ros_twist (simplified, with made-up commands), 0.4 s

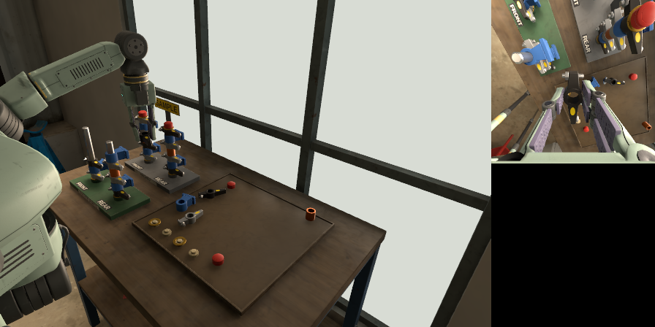R 697 107 1075, 0 -1 -100, 78 -63 1, 30. Base. Camera 0 -486 1443, 82 32 -47, 37 -93 2

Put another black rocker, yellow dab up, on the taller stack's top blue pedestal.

twist: {linear: {x: -0.075, y: 0.212, z: 0.014}, angular: {x: 0.02, y: -0.01, z: 0.67}}
gripper: {position: 0.020}
cmd_vel: {linear: {x: 0.000, y: 0.000}, angular: {z: 0.000}}
